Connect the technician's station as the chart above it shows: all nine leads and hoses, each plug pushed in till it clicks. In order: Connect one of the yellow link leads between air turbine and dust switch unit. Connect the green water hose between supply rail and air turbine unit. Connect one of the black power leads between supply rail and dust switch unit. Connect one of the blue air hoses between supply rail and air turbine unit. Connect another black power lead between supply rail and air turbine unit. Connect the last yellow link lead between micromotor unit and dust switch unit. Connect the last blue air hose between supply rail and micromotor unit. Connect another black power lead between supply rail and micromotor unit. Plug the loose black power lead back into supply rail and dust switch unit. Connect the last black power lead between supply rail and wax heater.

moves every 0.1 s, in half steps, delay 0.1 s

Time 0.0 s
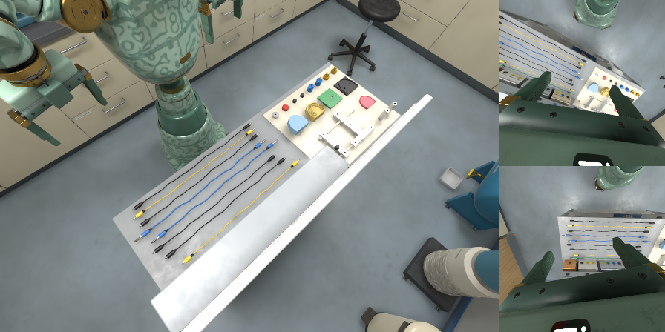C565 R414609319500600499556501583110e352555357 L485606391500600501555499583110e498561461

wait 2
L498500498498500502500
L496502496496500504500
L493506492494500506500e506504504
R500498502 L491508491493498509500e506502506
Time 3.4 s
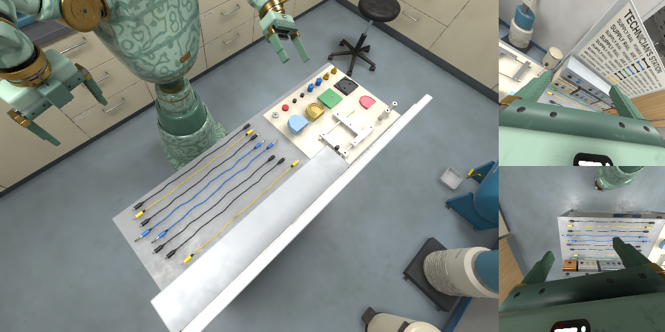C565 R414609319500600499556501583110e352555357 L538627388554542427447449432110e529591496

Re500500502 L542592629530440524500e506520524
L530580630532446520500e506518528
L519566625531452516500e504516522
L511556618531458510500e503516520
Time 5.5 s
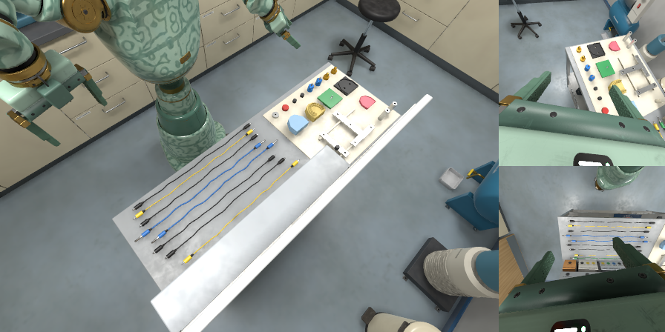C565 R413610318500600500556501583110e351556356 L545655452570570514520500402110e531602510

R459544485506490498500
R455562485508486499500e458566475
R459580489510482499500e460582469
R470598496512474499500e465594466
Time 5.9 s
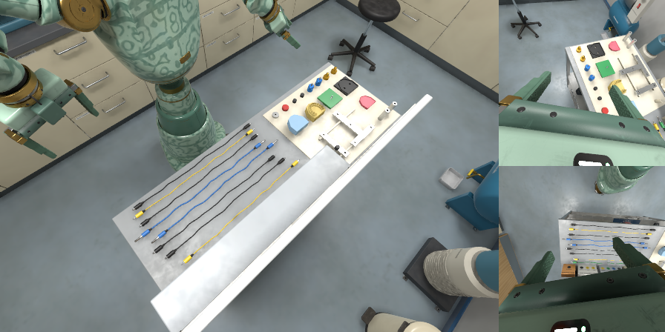C565 R405620315501600505549495587110e343569352 L545655452570570514520500402110e531602510

R484612505514466499500e477604462
R507620516512456499500e493614456
R532622528510444497500e513620453
R559616538506434498500e540616449 L500500502
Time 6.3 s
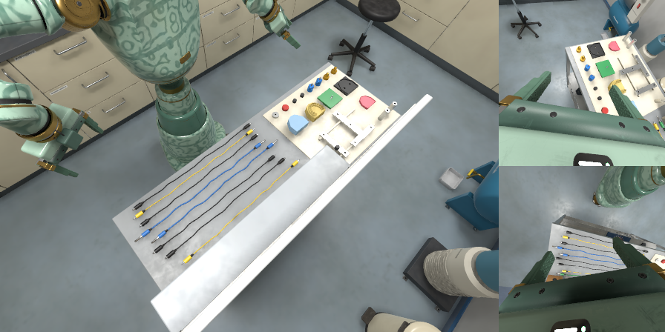C565 R403644317500599514524486596110e341592343 L545655452571569514520500402110e531602510

R586604548502424498500 L500500502
R608586554496416498500e588598447
R621566557488410499500e607580454
R629540557478406500500e625548459
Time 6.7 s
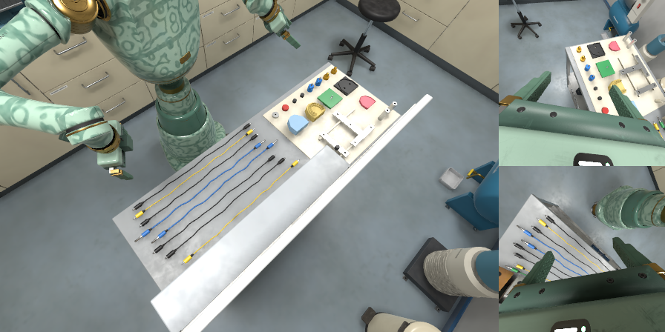C565 R422665326493599513469486594110e358613333 L545655452571569514520500402110e531602510

R626522555468406500500e630524468
R618502545460408503500e633504480
R605486536452410508500e630488490
R592474527449418510500e620472499
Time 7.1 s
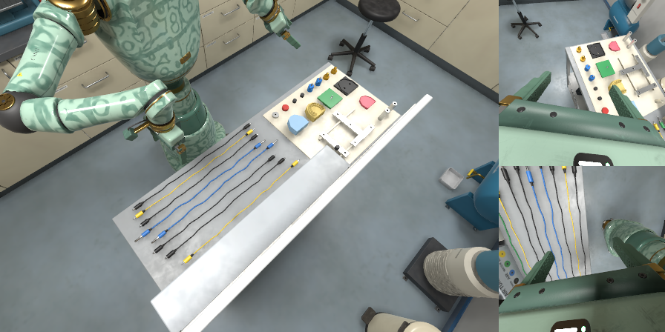C565 R447669336491598483416501554110e386615328 L545655452571569514520500402110e531602510

R582464520446426508500e605460506
R573458515446436508500e591458511
R563456513450446506500e575458514
R551458510458456505500e561462518
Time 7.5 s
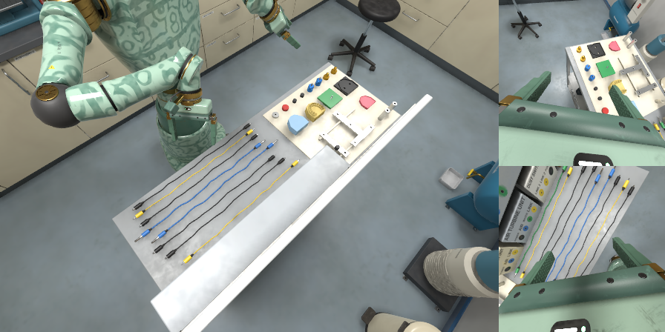C565 R464662340502584445400505503110e406606330 L545655452570569514520500402110e531602510

R539464509466468505500e543468513
R527474506476478504500e533476512
R514484505486488501500
hold
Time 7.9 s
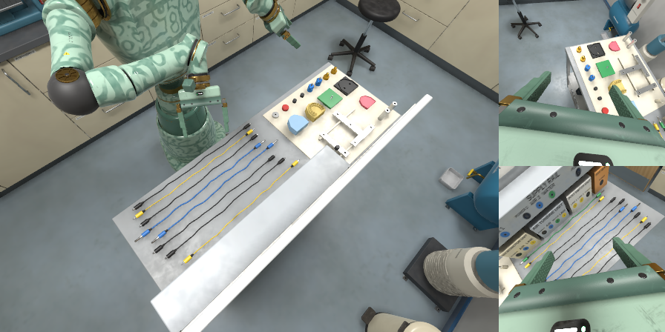C565 R472655341513570430402500481110e413601332 L545655452570570514520500402110e531602510

hold
R498500500500500500500
hold
R500502500 L500502500
R500512500e504496502 L500512500e500492494
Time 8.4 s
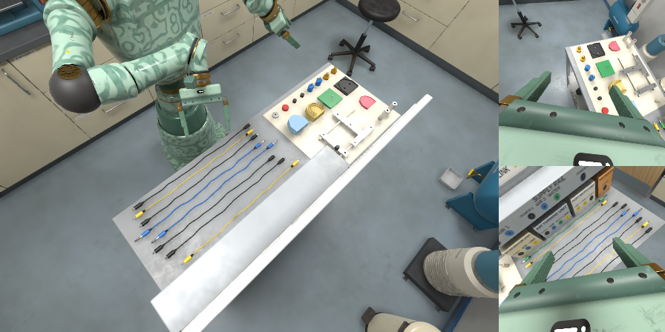C565 R472655342514569429402500480110e414601332 L545655452571569514520500402110e531602510

R500530500e508496501 L500530500e501492488
R500544500e512504501 L500544500e503502486
R500546500e512512501 L500546500e505512488
R500538500e510512501 L500538500e505512488
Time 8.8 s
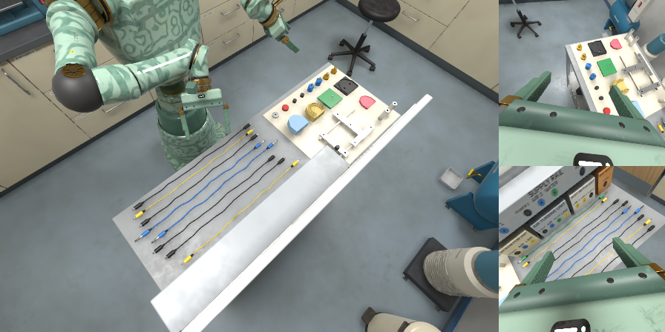C565 R472662341514569429402500480110e416602333 L545662452571569514520500402110e532602508

R498534500e510510501 L498534502e505510490
R498526500e508500503 L498526502e503504488
R498510500e506488506 L498510502e497490492
Re502486506 Le498484494
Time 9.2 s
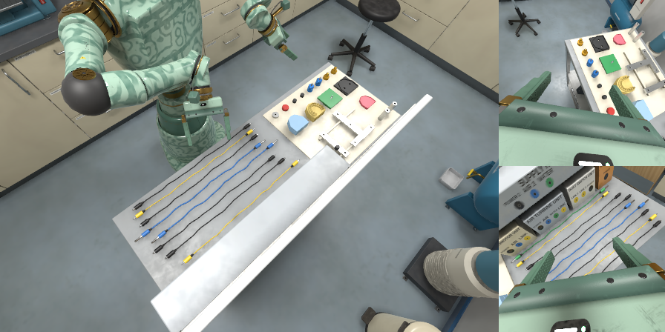C565 R472669341514569430402500480110e418602333 L546669452571569514520500402110e532603506

hold
hold
hold
hold
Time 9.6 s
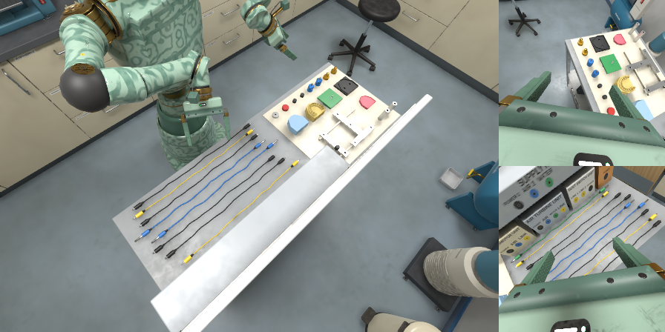C565 R472668342514570430402500480110e418602333 L545668452571569514520500402110e532602506

B503496497
B506490493
B510483488
B515476483
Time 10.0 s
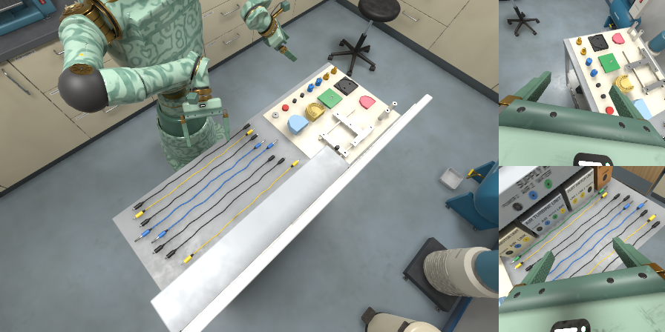C565 R471668338513569429402500482110e415602329 L545669448571570513518500402110e532602499

B518470479
B521465476
B523460473
B525458471
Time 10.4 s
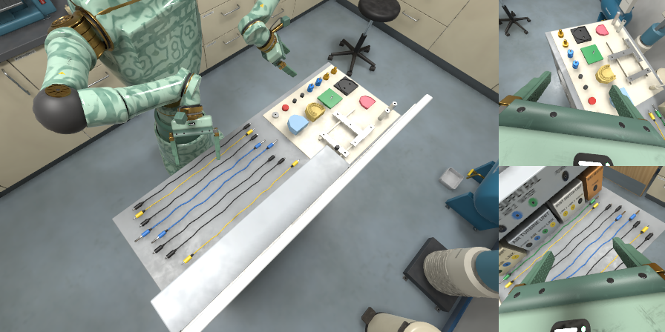C565 R462668319509569429401500488110e405602313 L543669424571570509512500401110e534602474

B526457470
B526456469
B525457470
B524460472
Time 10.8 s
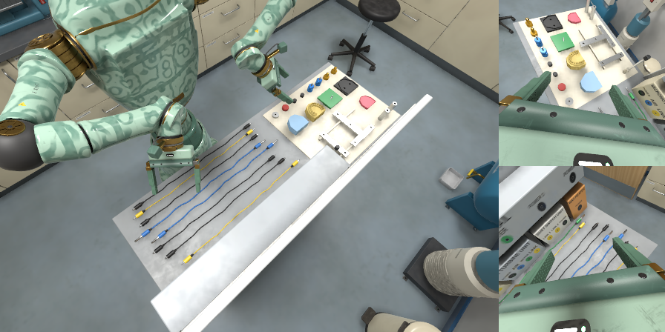C565 R448669294502570428400500497110e391602293 L538669391572570502503500400110e533602442

B522463475
B519467478
B516473482
B512480486
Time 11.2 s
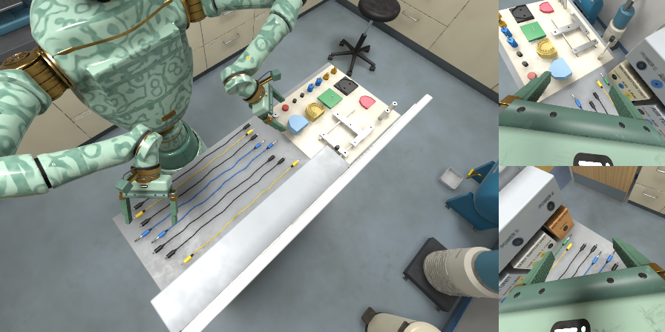C565 R434669274498570428400500504110e379602278 L531669365572570498497500400110e530602419

B508487490
hold
hold
hold
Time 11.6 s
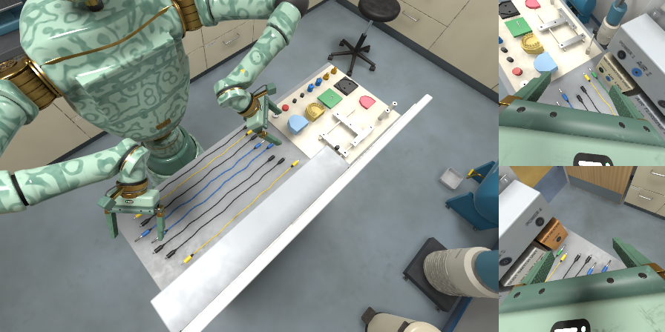C565 R430669269496570428400500506110e375602275 L529669357572570496494500400110e529602412

hold
hold
R506508502502504500500 L500506498500494502500
R514516505504510500500 L504516496500488504500
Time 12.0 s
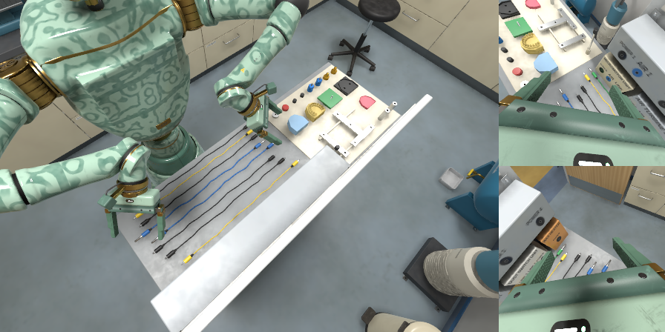C565 R430669269496570428400500506110e376602275 L529669357572570496494500400110e529602412

R529532506506518498500 L507532489498478506500
R541546507508526497460 L511546485498468506460
R547554509510530497460 L513554481497462508460
R549556508510530495460 L513556481497462510460
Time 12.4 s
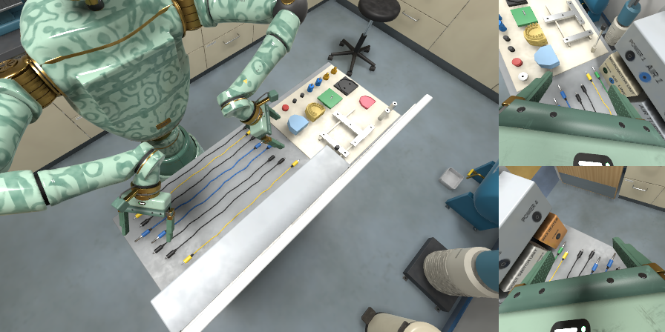C565 R437676270486573433402500521086e389606278 L531676355568573509513499401075e528606404

R549556508510530495460 L513554481497464510460
R549558506508530495460 L514556477495464508460
R554564498508530495500 L520564468495464508488
R559572490508528495500 L525572464497464508500
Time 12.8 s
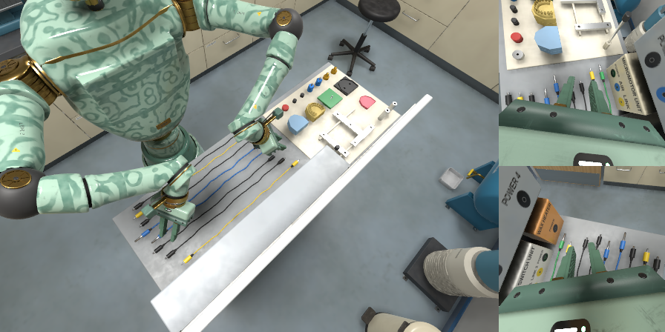C565 R447689271474577442409501542025e403615282 L534688350558577524540499408025e525614395

R559572484508524495500 L529574462499470508500
R549564482506518496500 L527566464498478506500
R531544488504512498500 L518544477496486502500
R516522493502506498500 L509522487498494500500
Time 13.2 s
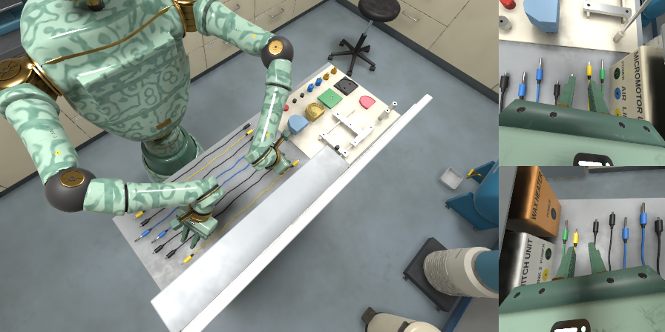C565 R458703268466580451418500557025e413628289 L540703342548580535558501418025e520626387

R506506498 L504506496498498500500
hold
hold
hold
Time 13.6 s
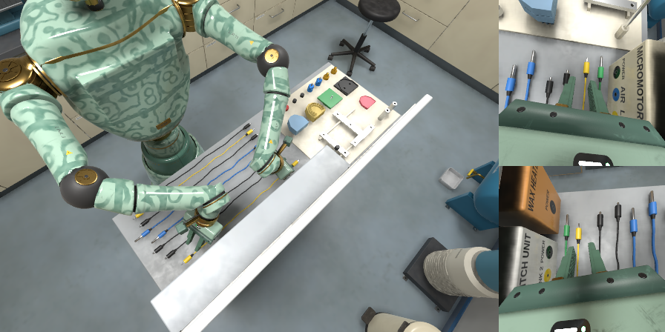C565 R460705267465581452419500559025e414629290 L541705341547581535560500420025e519627386

hold
hold
R498498500 L498496500
hold
hold
